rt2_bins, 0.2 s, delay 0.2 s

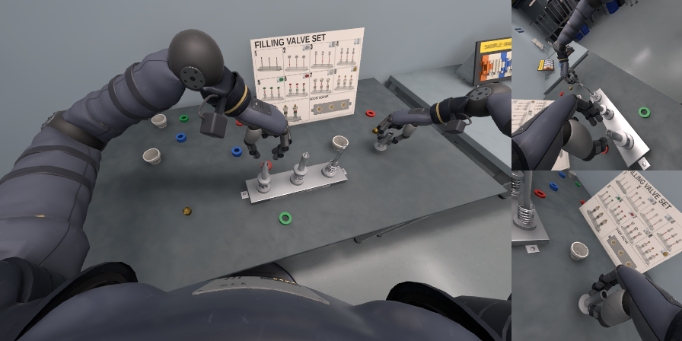R 569 -420 59, 0 0 -100, 64 77 0, 9, tips 15 34 123, 24 58 125, 6 58 125, -10 42 56, -22 42 51. L 379 -6 189, 0 0 -100, -17 98 0, 28, tips 15 -25 124, 24 -68 125, 6 -68 125, -10 -40 66, -21 -39 60. Base. Camera 121 4 504, 55 3 -83, 6 -100 0

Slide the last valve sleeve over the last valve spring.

0 128 128 128 128 128 128 255 128 128 128 128 128 128 128 128 128 128 128 128 128 128 128 128 128 128 128 128 128 178 129 129 129 128 126 129 128 128 128 128 128 128 128 128 128 128 128 128
